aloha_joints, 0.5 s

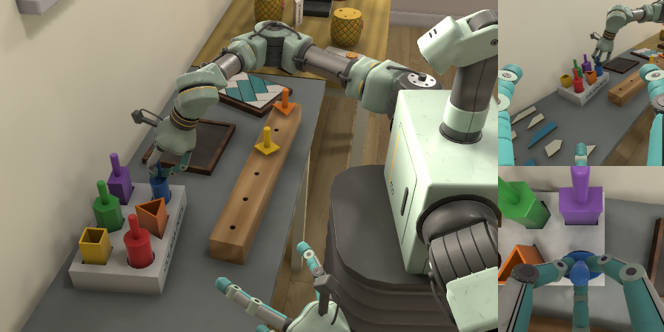R joints 94 40 -89 104 -140 99 -22, 591 -191 146, 44 -2 -90, -50 -84 -23, 14, tips 0 -16 146, 14 6 145, -11 6 145. L joints -32 64 57 143 -75 48 -102, 340 262 302, 63 -77 -14, -69 -63 35, 142, tips 0 82 147, 71 -41 147, -71 -41 147. Torso joints 402. Base. Camera 332 760 943, 4 -77 -64, -100 -4 -2
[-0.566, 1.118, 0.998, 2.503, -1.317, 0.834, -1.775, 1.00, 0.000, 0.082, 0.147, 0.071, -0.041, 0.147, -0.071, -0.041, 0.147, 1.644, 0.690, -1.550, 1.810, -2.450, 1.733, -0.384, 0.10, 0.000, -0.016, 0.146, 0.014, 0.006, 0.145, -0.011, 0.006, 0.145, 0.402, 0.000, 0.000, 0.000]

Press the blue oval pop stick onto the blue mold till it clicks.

[-0.563, 1.134, 0.983, 2.496, -1.320, 0.819, -1.767, 1.00, 0.000, 0.082, 0.147, 0.071, -0.041, 0.147, -0.071, -0.041, 0.147, 1.611, 0.684, -1.562, 1.791, -2.454, 1.710, -0.382, 0.00, 0.000, -0.003, 0.140, -0.002, -0.002, 0.136, 0.002, -0.002, 0.138, 0.401, 0.000, 0.000, 0.000]
